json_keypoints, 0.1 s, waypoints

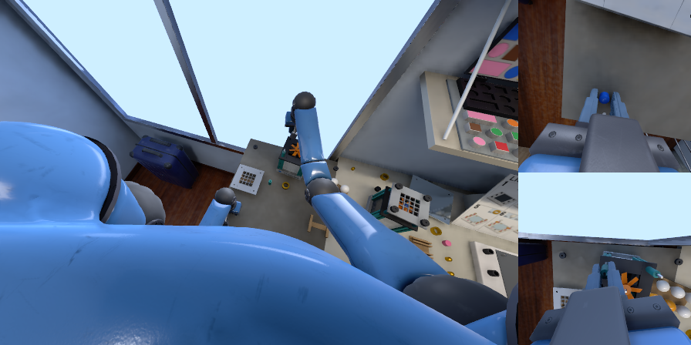R 667 15 226, 29 6 -96, 19 -98 -1, 15. L 259 201 14, 0 0 -100, 1 -100 0, 26. Base. Camera 91 17 871, 43 12 -89, 28 -96 0
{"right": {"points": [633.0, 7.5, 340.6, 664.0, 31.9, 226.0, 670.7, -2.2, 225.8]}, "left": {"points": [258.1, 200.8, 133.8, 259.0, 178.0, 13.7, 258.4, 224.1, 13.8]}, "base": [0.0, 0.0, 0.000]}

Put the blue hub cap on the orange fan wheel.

{"right": {"points": [632.7, 8.5, 332.8, 665.7, 24.7, 218.2, 669.2, 5.0, 218.2]}, "left": {"points": [257.7, 200.7, 134.2, 258.7, 190.8, 14.2, 258.5, 211.1, 14.2]}, "base": [-0.1, 0.3, 0.000]}
